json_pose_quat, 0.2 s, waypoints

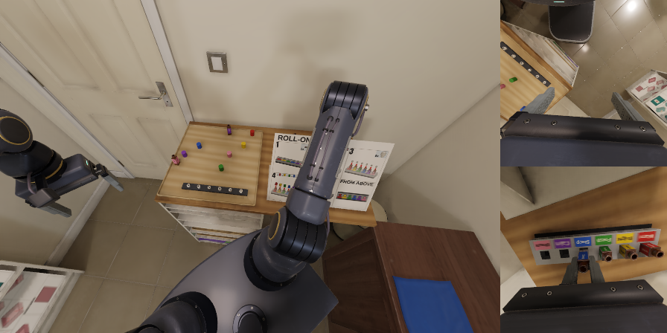R 323 -697 90, -1 0 -100, 81 59 0, 20. L 413 166 324, 0 0 -100, 0 100 0, 110. Base. Head -35 55. Camera 31 -43 739, 47 -33 -82, -58 -82 0
{"right": {"position": [0.323, -0.697, 0.090], "rotation": [0.003, -0.454, -0.891, 0.001], "gripper": 0.020}, "left": {"position": [0.413, 0.166, 0.324], "rotation": [0.001, 0.000, -1.000, -0.001], "gripper": 0.110}, "base": [0.000, 0.000, 0.000], "head": [-0.615, 0.961]}

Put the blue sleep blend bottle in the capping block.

{"right": {"position": [0.322, -0.696, 0.084], "gripper": 0.000}, "left": {"rotation": [0.001, 0.000, -1.000, 0.000]}}
